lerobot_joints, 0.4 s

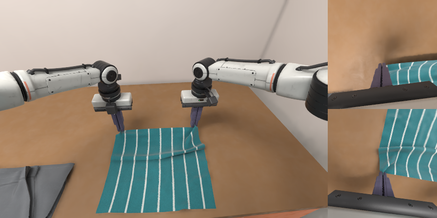R joints 92 18 -110 58 101 -74 -143, 598 -157 857, 2 0 -100, -2 100 0, 2. L joints 91 20 -107 61 98 -75 42, 590 155 858, 2 0 -100, 3 -100 0, 2. Torso joints 363. Base. Head -3 41. Camera 154 -4 1340, 75 -4 -66, -5 -100 0
{"right_j1.pos": 91.8, "right_j2.pos": 18.2, "right_j3.pos": -109.5, "right_j4.pos": 58.0, "right_j5.pos": 100.9, "right_j6.pos": -73.9, "right_j7.pos": -143.2, "right_grip.pos": 2, "left_j1.pos": 91.1, "left_j2.pos": 19.7, "left_j3.pos": -107.3, "left_j4.pos": 61.1, "left_j5.pos": 98.4, "left_j6.pos": -74.9, "left_j7.pos": 42.0, "left_grip.pos": 2, "t1.pos": 362.8, "forward.pos": 0.0, "left.pos": 0.0, "turn_left.pos": 0.0, "pan.pos": -2.9, "tilt.pos": 41.4}

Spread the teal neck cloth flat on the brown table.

{"right_j1.pos": 87.8, "right_j2.pos": 14.0, "right_j3.pos": -108.7, "right_j4.pos": 48.2, "right_j5.pos": 98.9, "right_j6.pos": -70.6, "right_j7.pos": -147.5, "right_grip.pos": 2, "left_j1.pos": 87.6, "left_j2.pos": 16.0, "left_j3.pos": -106.7, "left_j4.pos": 52.2, "left_j5.pos": 96.3, "left_j6.pos": -71.2, "left_j7.pos": 37.8, "left_grip.pos": 2, "t1.pos": 362.9, "forward.pos": 0.0, "left.pos": 0.0, "turn_left.pos": 0.0, "pan.pos": -2.9, "tilt.pos": 41.4}
